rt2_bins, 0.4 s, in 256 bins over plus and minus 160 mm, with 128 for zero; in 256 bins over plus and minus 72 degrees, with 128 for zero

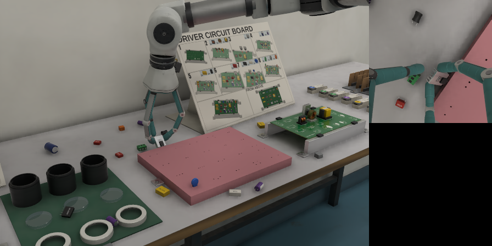R 606 -339 35, 16 -8 -98, -88 43 -18, 25, tips 0 -18 199, 17 9 199, -17 8 199. Base. Camera 81 426 457, 46 -80 -38, -87 -50 0

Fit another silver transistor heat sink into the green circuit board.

0 122 131 133 142 155 130 224 128 128 128 128 128 128 128 128 128 128 128 128
